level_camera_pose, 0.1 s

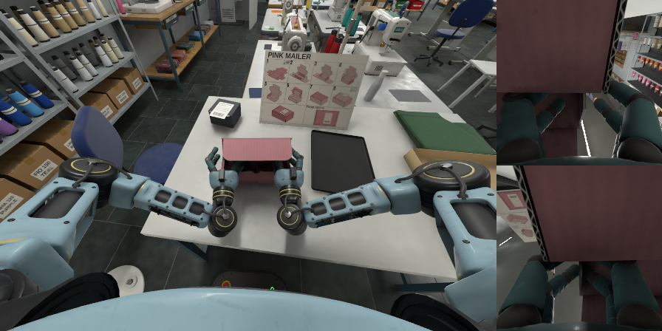R 127 414 364, 6 -5 100, -100 -7 6, 0, tips 19 -5 130, 19 7 130, -19 7 129, -19 -5 130. L -76 415 360, -4 -4 100, -100 2 -4, 40, tips 19 28 131, 19 -28 131, -19 -27 131, -19 28 131. Base. Head 3 53. Camera 1331, 0 80 60, 100 0 0
R532604341506495600400493506000t500500500i500500500m500500500r500500500 L481604340496496600400502496040t500500500i500500500m500500500r500500500 B500500500 E500500

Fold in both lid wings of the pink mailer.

Rt500527482i500461467m500462467r500536472 L474603331499498600400500499040m500499500 E500499
